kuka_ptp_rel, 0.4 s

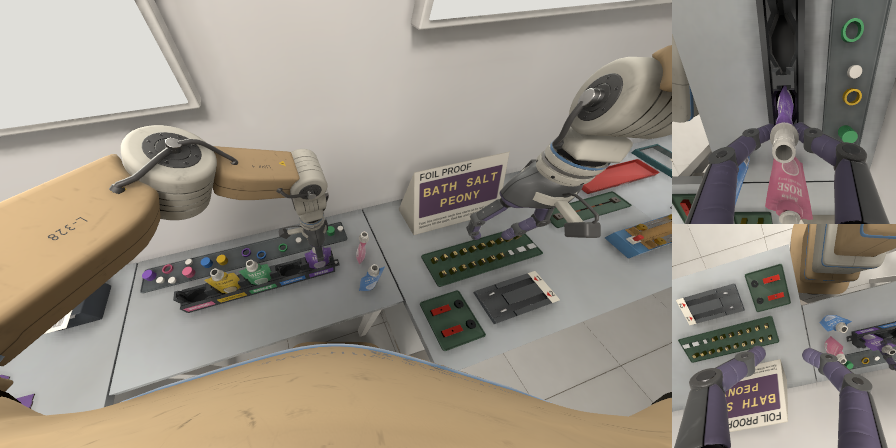R joints 137 41 -125 130 -68 25 83, 307 -287 375, 0 0 -100, 0 100 0, 40, tips 0 -28 146, 0 28 147. L joints 82 -9 -120 57 -60 9 -3, 405 53 123, -2 -2 -100, 96 28 -2, 15, tips 0 17 145, 0 -15 146. Torso joints 660. Base. Head 0 55. Camera 88 -2 719, 57 0 -82, 0 -100 0

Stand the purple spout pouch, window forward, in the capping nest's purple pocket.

R: PTP_REL {A1 0.01, A2 -0.01, A3 0.02, A4 0.04, A5 0.01, A6 0.00, A7 0.05}
R: GRIP(40.0)
L: PTP_REL {A1 -0.27, A2 -0.06, A3 -0.05, A4 -0.26, A5 0.01, A6 -0.09, A7 0.20}
L: GRIP(17.1)
L: SET_thumb({thumb_x 0.0, thumb_y 6.5, thumb_z 1.4})
L: SET_index({index_x 0.0, index_y -8.3, index_z 2.2})
